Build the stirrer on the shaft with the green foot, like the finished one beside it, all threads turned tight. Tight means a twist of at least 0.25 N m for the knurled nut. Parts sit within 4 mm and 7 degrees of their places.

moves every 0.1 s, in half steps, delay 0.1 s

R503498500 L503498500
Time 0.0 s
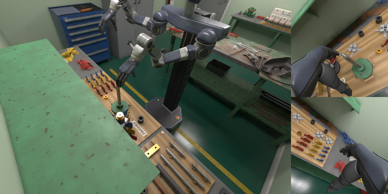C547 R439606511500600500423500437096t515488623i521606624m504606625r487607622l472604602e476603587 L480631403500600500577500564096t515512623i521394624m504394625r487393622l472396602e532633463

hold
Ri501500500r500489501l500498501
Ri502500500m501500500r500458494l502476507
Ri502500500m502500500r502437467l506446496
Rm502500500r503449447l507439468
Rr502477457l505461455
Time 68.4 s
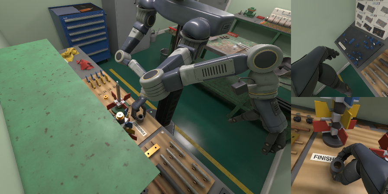C547 R503683374521591464413501451033t515521625i523570625m506569625r490540561l479539555e468634467 L587593300500600500448500585096t515512623i521394624m504394625r487393622l472396602e514581340

R470392521506464496500r500501497l500500498e429452523
R465392525505458498500l500501498e424442527
R463394526503456499500l500501498e427436531
R460398527500456500500e432434538
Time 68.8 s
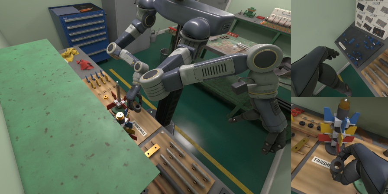C547 R497661379530592475429504429033t515521624i524569625m506569625r490541558l479540553e454624472 L587593300500600500448500585096t515512623i521394624m504394625r487393622l472396602e514581340

R458404526498458499500r499501499l500501499e440432544
R456410527496460498500e449432551
R452416530496464500500e456436554
R450420534496466500500r500501499l500501499e465442554
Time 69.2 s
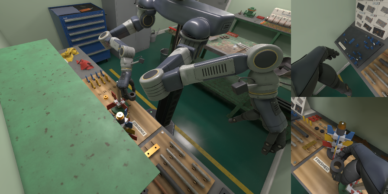C547 R487641384537591484454503411033t515521624i524569625m506569625r490541557l478541551e441610481 L587593300500600500448500585096t515512623i521394624m504394625r487393622l472396602e514581340

R449424535496468500500e474448554
R448430539496470500500e483456554
R447438541497472501500
R448458542497472501500
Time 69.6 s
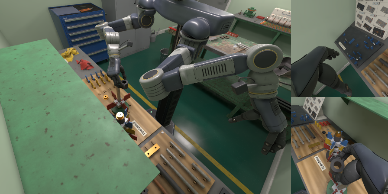C547 R476625392539591490475500403033t515521624i524569625m506569625r490542556l478542551e434599493 L587593300500600500448500585096t515512623i521394624m504394625r487393622l472396602e514581340

R454480540498472499500
R467500531500478496500
R481510520502486496500
R493508510
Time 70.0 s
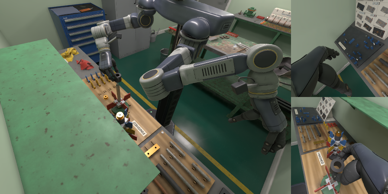C547 R467622399542591496493499400033t515521624i524569625m506569625r490542556l478542551e435598501 L587593300500600500448500585096t515512623i521394624m504394625r487393622l472396602e514581340

R500500504500498500500
hold
hold
R500502500501500503500
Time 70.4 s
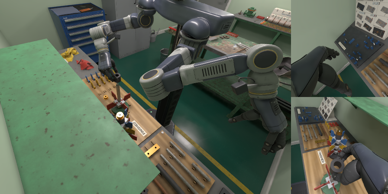C547 R466623399542591497495500400033t515521624i524569625m506569625r490542556l478542551e435599501 L587593300500600500448500585096t515512623i521394624m504394625r487393622l472396602e514581340

R498508499
R500518500
R502526501
R501530503e505510504
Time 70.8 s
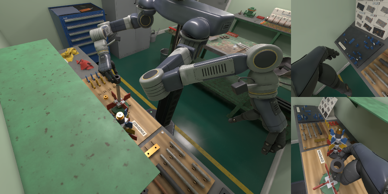C547 R466626399541591498495500400033t515521624i524569625m506569625r490542556l478542551e435600501 L587593300500600500448500585096t515512623i521394624m504394625r487393622l472396602e514581340

R500532504
R501536503
R501542503
R501562503
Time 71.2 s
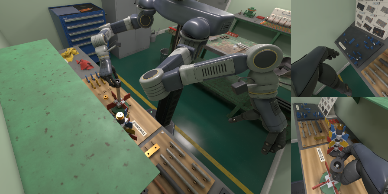C547 R466634398541591498495500400033t515521624i524569625m506569625r490542556l478542551e437603502 L587593300500600500448500585096t515512623i521394624m504394625r487393622l472396602e514581340

R501582503e521538508
R501592503e522538506
R501592503e525540503
R501592503e527540500
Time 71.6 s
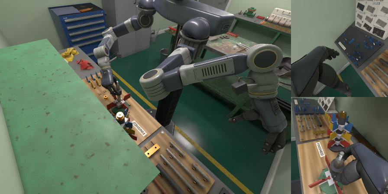C547 R466652399541591498495500400033t515521624i524569625m506569625r490542556l478542551e441611503 L587593300500600500448500585096t515512623i521394624m504394625r487393622l472396602e514581340

R501588503
R501560503
R501530503
R501514503
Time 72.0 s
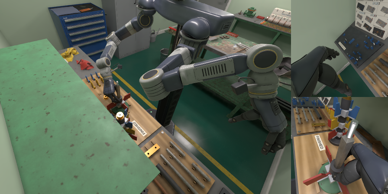C547 R466668399541591498495500400033t515521625i524569625m506569625r490542556l478542551e447619504 L587593300500600500448500585096t515512623i521394624m504394625r487393622l472396602e514581340

R501508503
hold
hold
hold
Rt501514497i500494498m499494498r500501500
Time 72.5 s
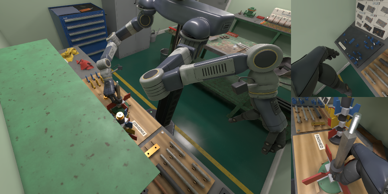C547 R466670399541591498495500400033t515521625i524569625m506569625r490542556l478542551e448620504 L587593300500600500448500585096t515512623i521394624m504394625r487393622l472396602e514581340

Rt500505499i500498499m500498499
R501498503t500499500i500501500m500501500r500499500
R499496502t500498500i499502500m500502500r500499500
R496492503t500497500i499503500m500503500
R494484504t500496500i500504500m500504500
R480468508502506501500t500490500i500512500m500513500r500499502l500498504
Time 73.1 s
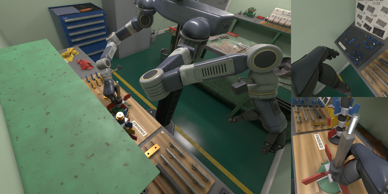C547 R465670399541591498495500400037t515519625i524571625m506570625r490542556l478542551e447620504 L587593300501600500448500585096t515512623i521394624m504394625r487393622l472396602e514581340

R462460515502516501500t500486500i500516500m500517500r500499506l500499503
R436472531504536500500t500489500i500513500r500499505l501498505e497482538
R415492545505554498500l501499502e509490555
R406506552505564498500r500500502l500500502
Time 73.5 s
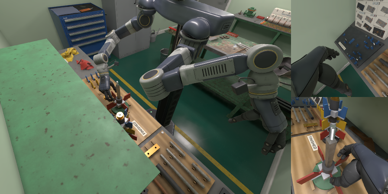C547 R456663401540591494481502402067t515506625i524587625m506587625r490541561l478540554e446617508 L587593300500600500448500585096t515512623i521394624m504394625r487393622l472396602e514581340

R405510554507566499500r500500502l500500502
R408516555507566499500r500500502
R408522555506564501500r500500502
R407526557504564502500r500500502l500500502e532522520
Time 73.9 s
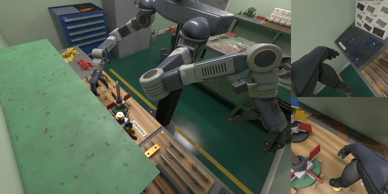C547 R435665412535592480437507423070t515504625i524589625m506589625r490541563l478540557e452618520 L587593300500600500448500585096t515512623i521394624m504394625r487393622l472396602e514581340

R407530557504566502500r500500502e532526511
R412534557501566503500e538536501
R415538556497564505500r500500501l501500501e544542492
R419542556494560508500
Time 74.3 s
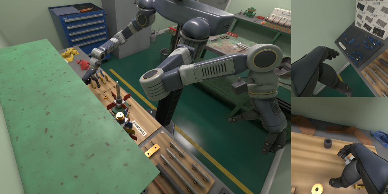C547 R414672423521592468408507461070t515504625i524589625m506589625r490540565l478540559e459625523 L587593300500600500448500585096t515512623i521394624m504394625r487393622l472396602e514581340

R425540553494556508500
R446532538494542508500
R466522524495526506500
R486512511498512504500
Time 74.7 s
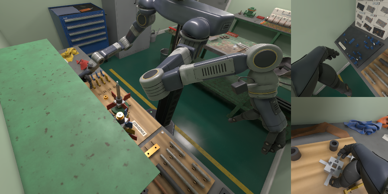C547 R397680433501591459400501500070t515504625i524589625m506589625r490541566l479540559e469633519 L587593300500600500448500585096t515512623i521394624m504394625r487393622l472396602e514581340

R497502505499504502500
hold
hold
hold
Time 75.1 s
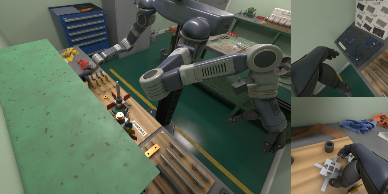C547 R395681434498591458400500506070t515504625i524589625m506589625r490541566l479540559e471635518 L587593300501600500448500585096t515512623i521394624m504394625r487393622l472396602e514581340

R502500501
R503500499
hold
hold
hold
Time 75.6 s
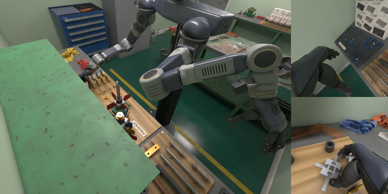C547 R395681434498591458400500505070t515504625i524589625m506589625r490541566l479540559e471635518 L587593300501600500448500585096t515512623i521394624m504394625r487393622l472396602e514581340

R500512496t500504500i500495500m500495500
R501528489e492500489
R503534486t500504500i500495500m500495500
R500532487t500504500i500495500m500495500
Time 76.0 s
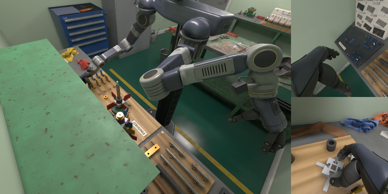C547 R395685432498591458400500505063t515507625i524585625m506585625r490541566l479540559e470635517 L587593300500600500448500585096t515512623i521394624m504394625r487393622l472396602e514581340

R501524489t500504500i500495500m500495500
R501516494t500504500i500495500m500495500
Rt500504500i500495500m500495500
R502502501t500499500i500495500m500499500
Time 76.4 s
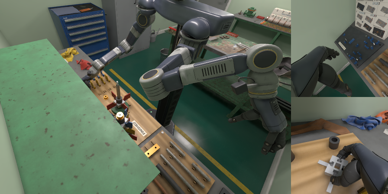C547 R395690430498591458400500505054t515511625i524579625m506580625r490541566l479540559e470636514 L587593300501600500448500585096t515512623i521394624m504394625r487393622l472396602e514581340

Rt500503500i500499500m500499500
Rt500512499i499496499m500496499r500500498l500500498
Rt501520498i499493499m500493499r500500497
Rt501521497i499491499m500491498l501500497
Rt501522497i499489499m500489498r500500497
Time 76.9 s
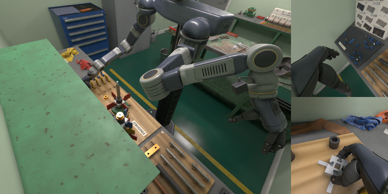C547 R395690430498591458400500505051t515513625i523578625m506578625r490540563l479540557e470636514 L587593300500600500448500585096t515512623i521394624m504394625r487393622l472396602e514581340

Rr500500497l501500498
R501496503l500500498
R504486502r500500497l500500498
R512462497500494500500
R525434490500488500500r500501497l500501498e489486522
